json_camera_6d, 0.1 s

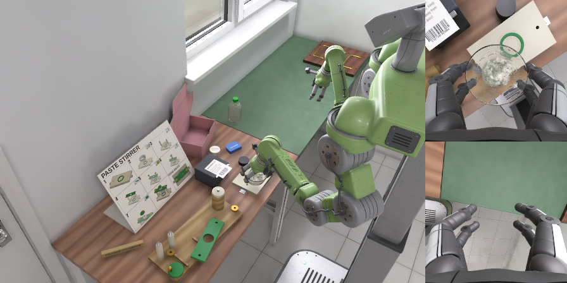R 499 -241 1782, -7 48 87, 28 -83 48, 66, tips 19 -41 147, 18 41 147, -18 41 147, -18 -41 146. L 188 144 1609, -11 49 87, 94 -22 25, 93, tips 18 58 147, 18 -52 147, -18 -47 147, -18 49 147. Base. Camera 1275, 0 -75 -67
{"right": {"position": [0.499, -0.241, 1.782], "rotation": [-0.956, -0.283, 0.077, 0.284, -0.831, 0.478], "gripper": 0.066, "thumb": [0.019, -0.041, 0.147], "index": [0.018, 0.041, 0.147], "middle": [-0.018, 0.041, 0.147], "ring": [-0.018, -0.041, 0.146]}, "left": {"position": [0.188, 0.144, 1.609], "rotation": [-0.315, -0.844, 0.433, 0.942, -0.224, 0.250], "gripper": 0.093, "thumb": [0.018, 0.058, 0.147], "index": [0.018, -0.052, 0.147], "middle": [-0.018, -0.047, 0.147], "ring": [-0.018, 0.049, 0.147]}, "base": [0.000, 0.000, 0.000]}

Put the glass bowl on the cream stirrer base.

{"right": {"position": [0.499, -0.241, 1.782], "rotation": [-0.956, -0.283, 0.077, 0.284, -0.831, 0.479], "gripper": 0.066, "thumb": [0.019, -0.041, 0.146], "index": [0.018, 0.041, 0.147], "middle": [-0.018, 0.042, 0.147], "ring": [-0.018, -0.041, 0.146]}, "left": {"position": [0.188, 0.143, 1.610], "rotation": [-0.315, -0.844, 0.433, 0.942, -0.224, 0.250], "gripper": 0.079, "thumb": [0.018, 0.045, 0.148], "index": [0.019, -0.033, 0.147], "middle": [-0.017, -0.032, 0.146], "ring": [-0.017, 0.031, 0.146]}, "base": [0.000, 0.000, 0.000]}
